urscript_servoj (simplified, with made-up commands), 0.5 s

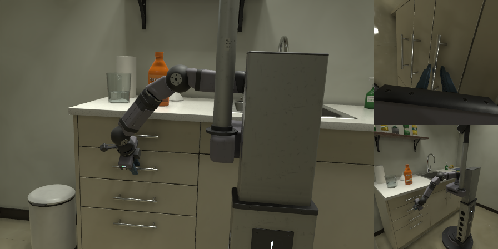R joints -81 77 64 -64 53 39, 336 507 37, 72 -1 -69, 69 -1 72, 30. Torso joints 718. Camera -925 155 492, 98 10 -19, 11 -99 4
servoj([-1.4153, 1.3515, 1.1132, -1.1124, 0.9181, 0.6783])
rq_move(196)
set_torso([0.718])

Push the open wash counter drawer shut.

servoj([-1.5691, 1.1641, 1.2792, -1.0141, 1.0126, 0.7138])
rq_move(136)
